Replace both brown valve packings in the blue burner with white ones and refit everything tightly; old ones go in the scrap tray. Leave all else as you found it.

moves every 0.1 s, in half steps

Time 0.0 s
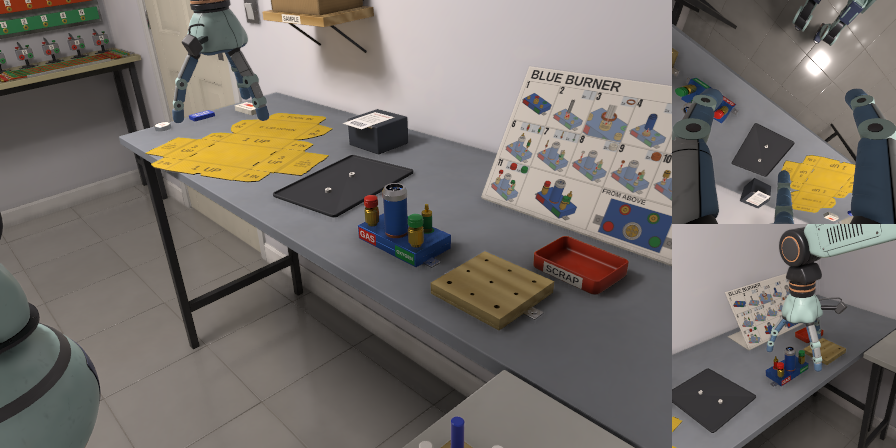C527 R449556487501600501425500567142t500418647i571541647m429541647e384474432

hold
B502498500
B509493500
B518487500
B527480500
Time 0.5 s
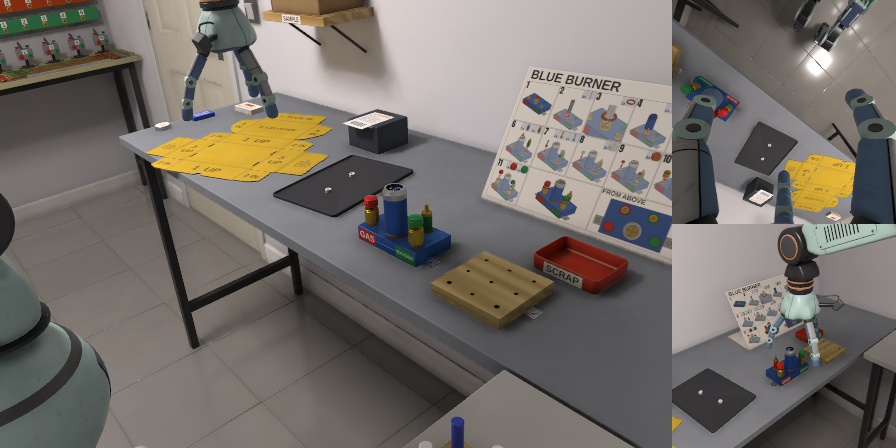C527 R455556488501600501425500567142t500418647i571541647m429541647e388474433

B534475501
B539471501
B543467501
B545466500
B546466500
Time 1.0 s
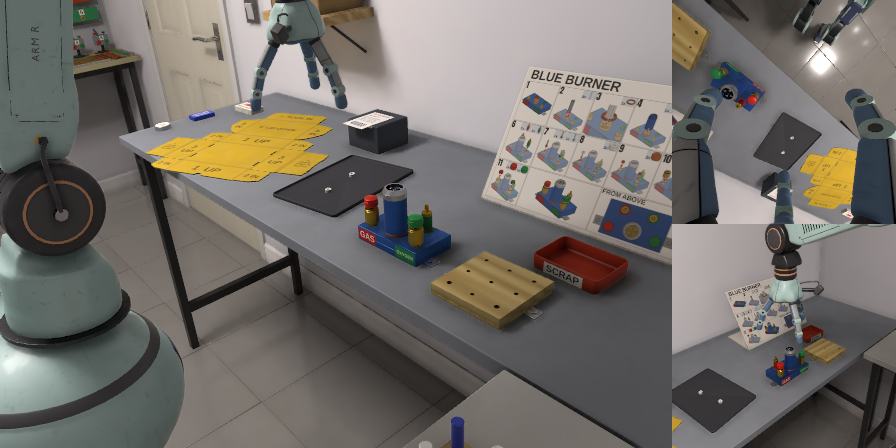C527 R480556493501600501425500566142t500418647i571541647m429541647e415474438

B544467501
B541469501
B536472501
B530477500
B523483500
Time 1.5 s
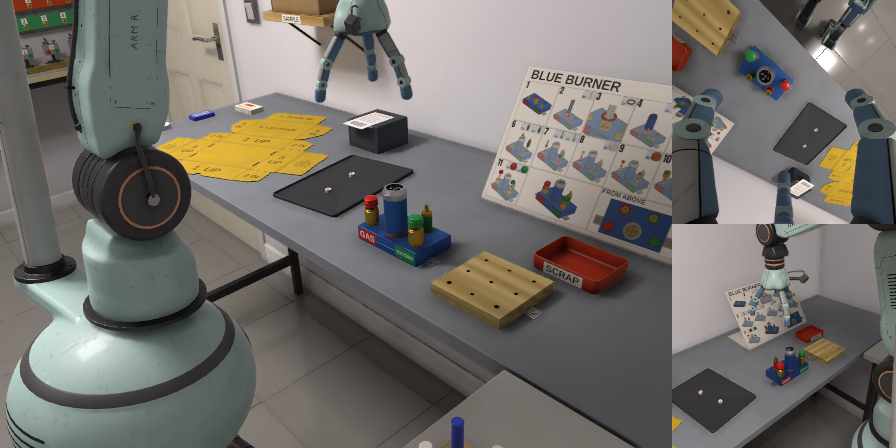C527 R506556498501600501425500566142t500418647i571541647m429541647e441474444

B515489500
hold
hold
hold
hold
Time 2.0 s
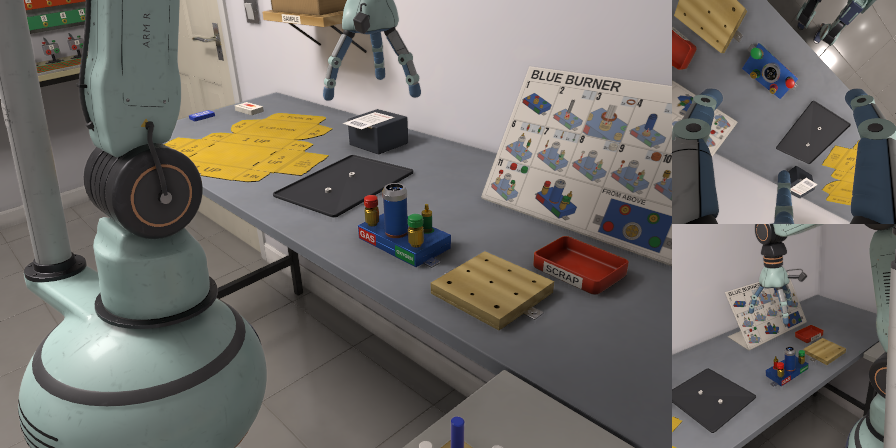C527 R509556499501600501425500566142t500418647i571541647m429541647e445474445

hold
hold
hold
hold
R500496500t500512500i490494500m510494500
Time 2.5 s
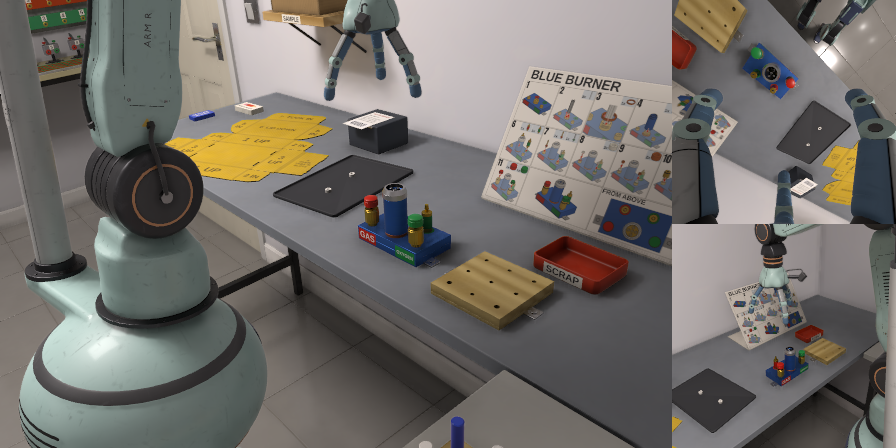C527 R510556499501600501425500566142t500418647i571541647m429541647e445474445

R501492499
R504492493500502500500t500511499i491495499m509495499
R507496487500506500500t500507499i491495499m509495499
R507504484500506500500t500506500i490495500m510495500
R507512484500506500500t500505500i490494500m510494500
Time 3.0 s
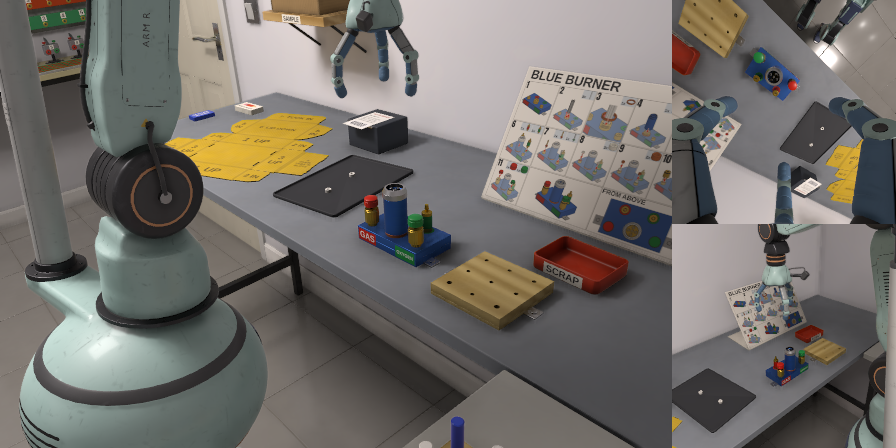C527 R511556497501600501427500569110t500435647i553531647m447531647e445474444

R508518483500506500500t500506500i489494500m511494500
R510522481500508500500t500507500i490494500m510494500
R510524481500508500500t500508500i490494500m510494500
R511524480500506500500t500508500i490494500m510494500
R509526479500506500500t500509500i490494500m510494500
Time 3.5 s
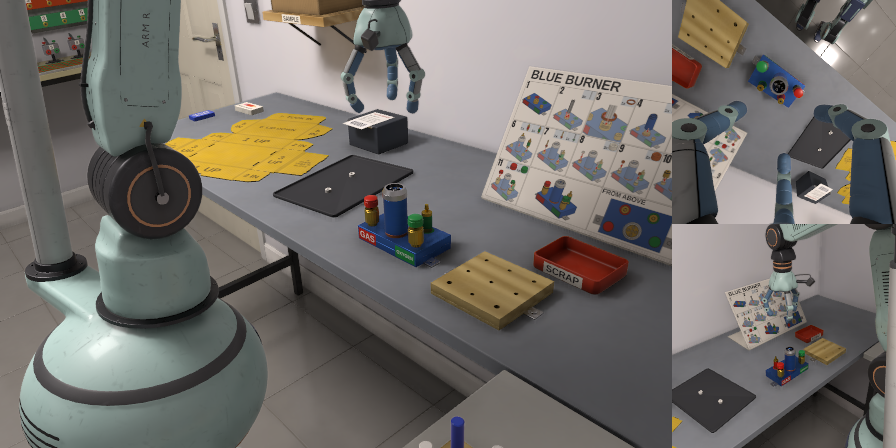C527 R514562492501600501432500573079t500446647i539522647m461522647e446474444

R508526480500508500500t500509500i490494500m510494500
R508528480500508500500t500510500i490494500m510494500
R510528481497506500500t500512500i494497500m506497500
R510526481497506500500t500512500i495497500m505497500
R510526481500508500500t500512500i497498500m503498500
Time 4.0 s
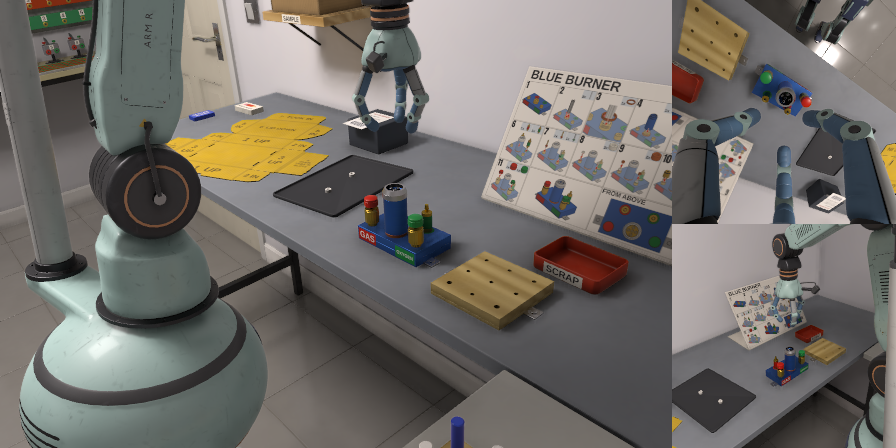C527 R516569486500600500437500578051t500463647i528516647m472516647e448474445

R508526480500508500500t500504499i493496498m507496498
R509528479500508500500t500519493i474485487m526485487
R510528481500506500500t500506499i493496498m507496498
R510526481500506500500t500518494i482490491m518490491
R508526483500508500500t500493504i514508507m486508507
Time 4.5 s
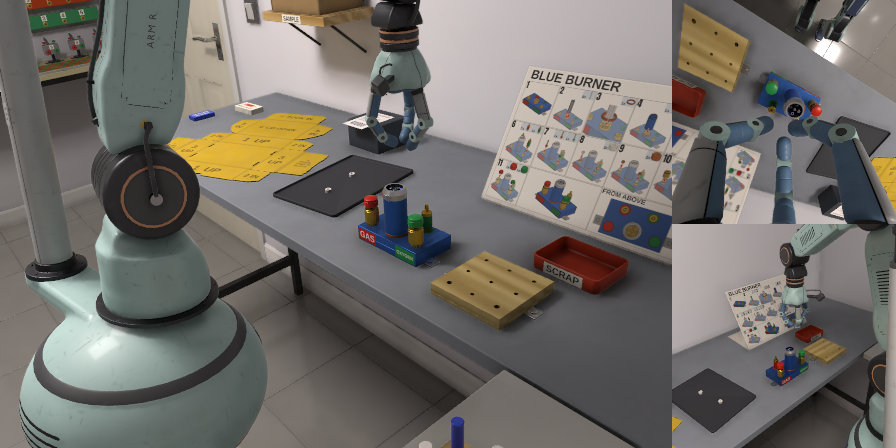C527 R519576482500600500442500581017t500478643i512507641m488507641e450475445

R508526483500508500500
R508528483499506499500i516509506m484509506
R507528484499506499500
R505528486500506500500
R507526487
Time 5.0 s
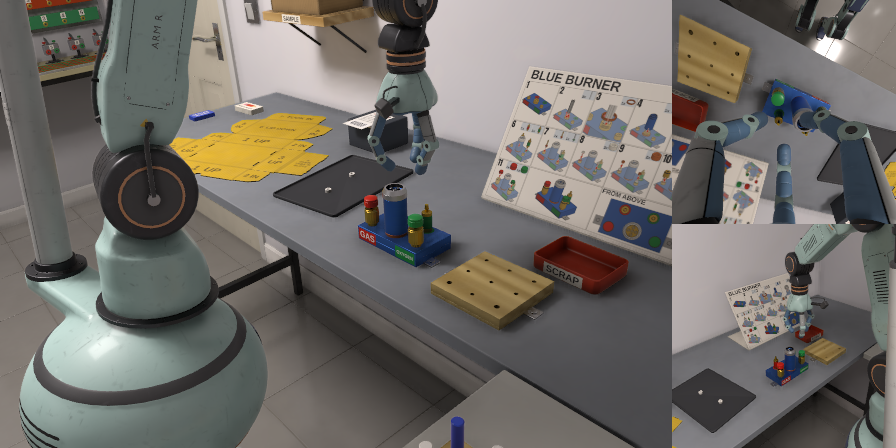C527 R521584477500600500447500585043t500470647i525515646m475515646e454476446

R505524489500504500500
R504524490
R504522493500502500500
R501520496
R501516499
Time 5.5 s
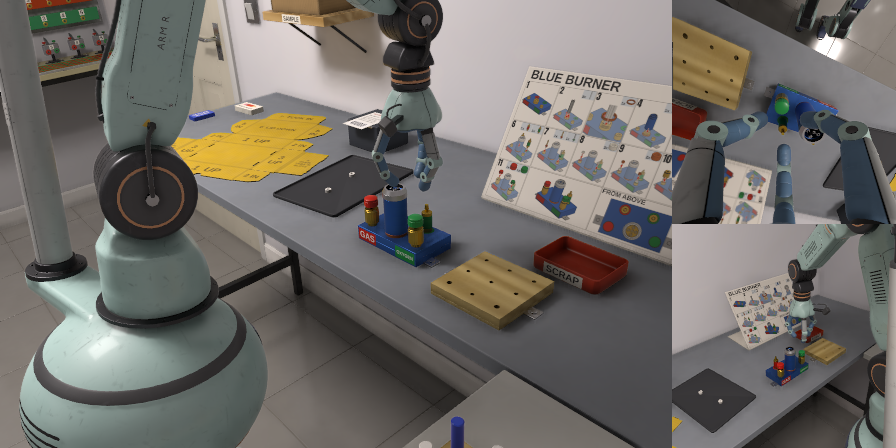C527 R522590475500600500449500586043t500470647i526515646m474515646e457477447

R500512500
R500510500
R500508500
hold
hold
hold
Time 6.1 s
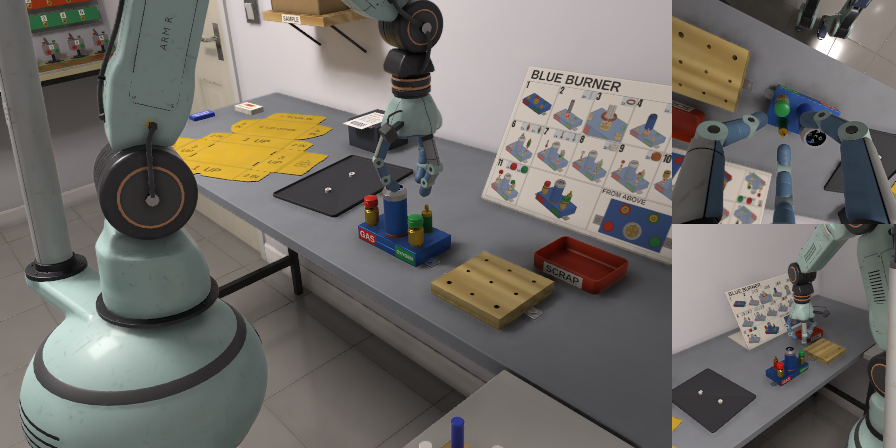C527 R522592475500600500449500586043t500470647i526515646m474515646e458478448

R500518500
R501536499
R501548499
R503550500
R500542500
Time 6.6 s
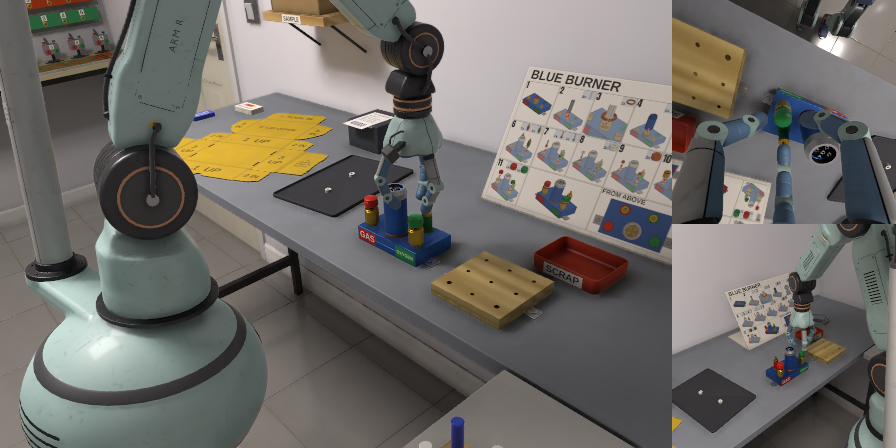C527 R523601475500600500449500586043t500470647i526515646m474515646e464480450

R500534500
R500528500
R500522500
R500514500
hold
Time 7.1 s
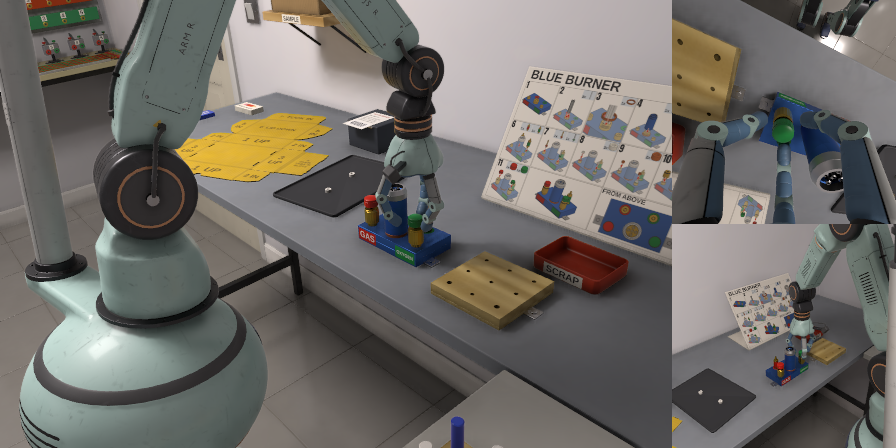C527 R523608475500600500449500586043t500470647i526515646m474515646e468483452

hold
hold
R500500500t500506500i496498500m504498500
hold
Rt500506500i496498500m504498500
Rt500506500i496498500m504498500
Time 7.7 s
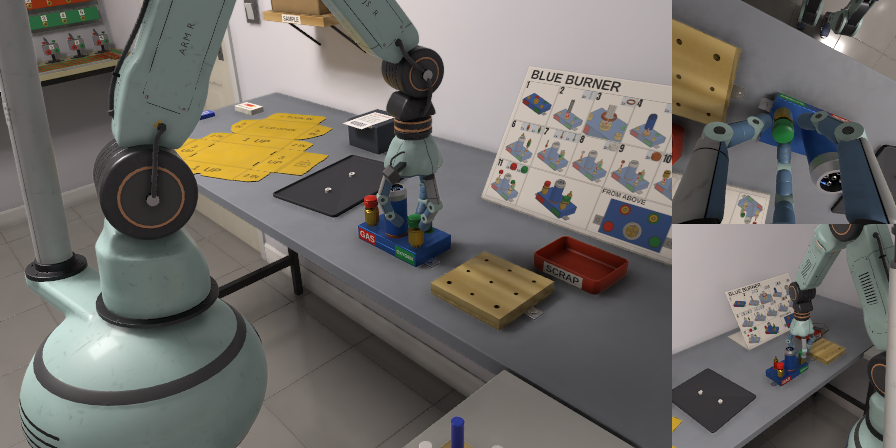C527 R523608475500600500449500586035t500475647i523513646m477513646e468483452

Rt500506500i496498500m504498500
Rt500506500i496498500m504498500
Rt500506500i496497500m504497500
R501500501t500500499i496497500m504497500
Ri496497500m504497500
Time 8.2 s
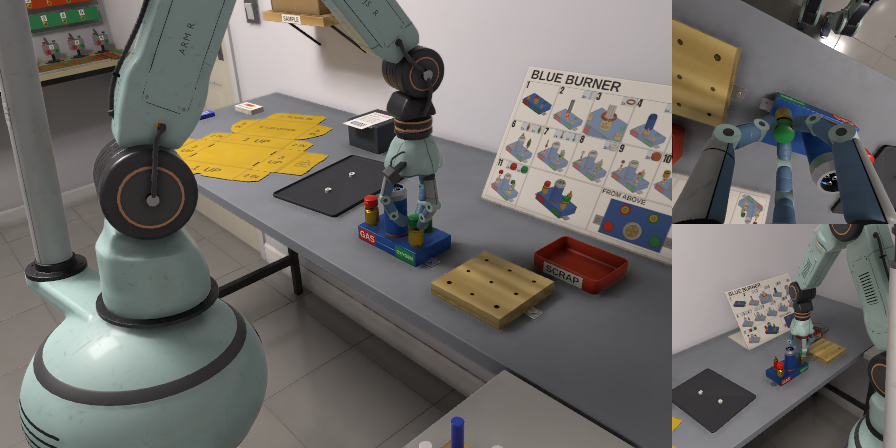C527 R523608475500600500449500586023t500482648i517510647m482510647e468483452

Ri496498500m499500500
Rt500512495i489494494m511494494
Rt500529484i470483477m531483477
Rt500536477i462479465m539478465
Rt500536475i461478462m540477462
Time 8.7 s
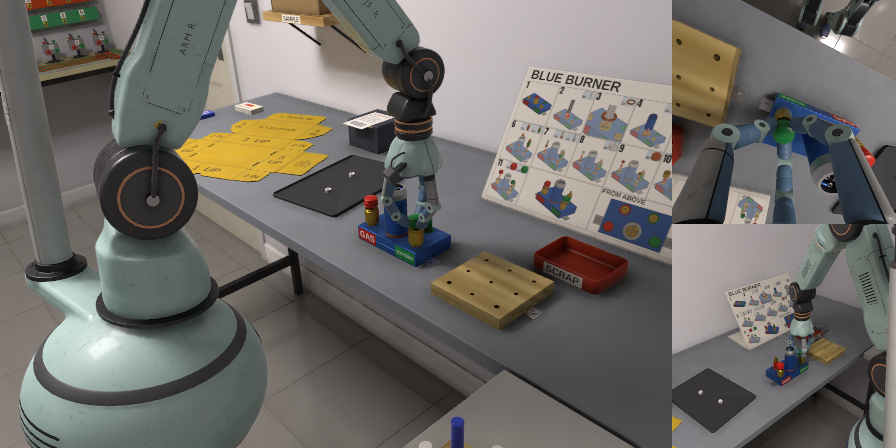C527 R523609475500600500449500586017t500484646i514507646m485509646e468483452

Rt500538471i459477456m542474455
Rt500540467i456476450m544473448
Rt500541465i455476446m545472445
R500494503i455476447
R500492503
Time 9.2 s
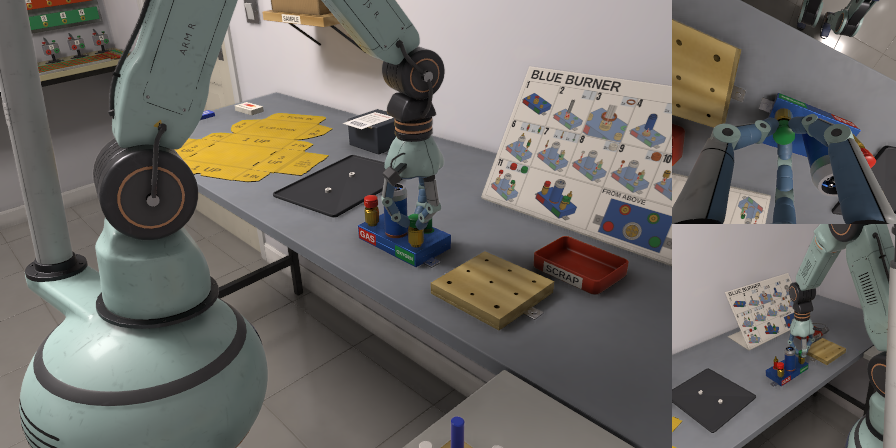C527 R523609475500600500449500586016t500485645i514507645m485510645e468483452

R499490501
R500490500
R501490501
R500492503
R499492501t500539467i455477447
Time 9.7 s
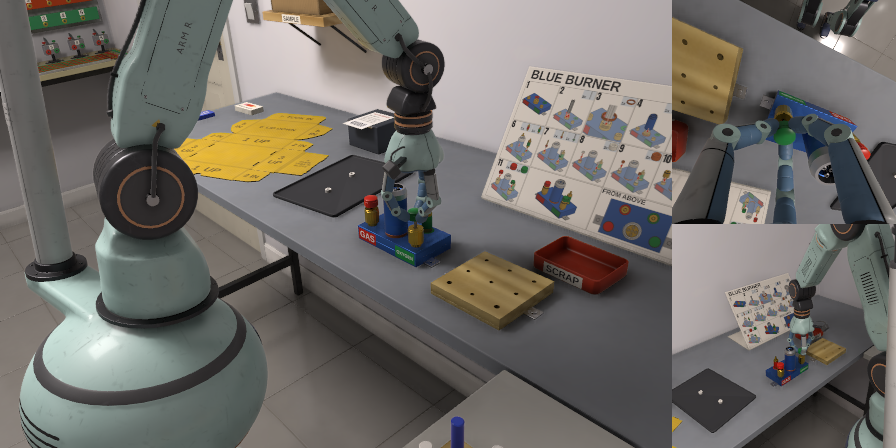C527 R523606475500600500449500586016t500485645i514506645m486511645e467482452

R500490500
R501488499
R500488500t500539468m545470444
R500492500
R500494500
